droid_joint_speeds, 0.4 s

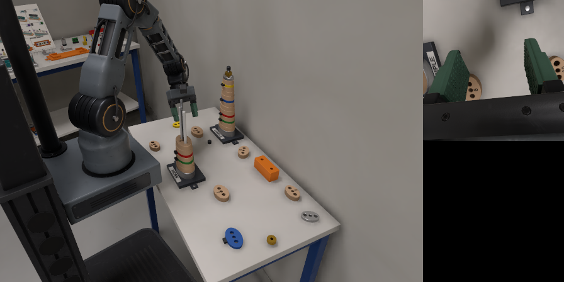R joints -25 26 120 -28 56 -33, 392 73 155, -11 -47 -87, -98 22 0, 64. Torso joints 476. Base. Camera -155 -781 723, 51 65 -56, 79 -62 0

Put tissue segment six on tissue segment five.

[0.19, 0.41, -0.41, 0.56, -0.57, -0.56, 0.32, 0.000, 0.000, 0.000, 0.000]
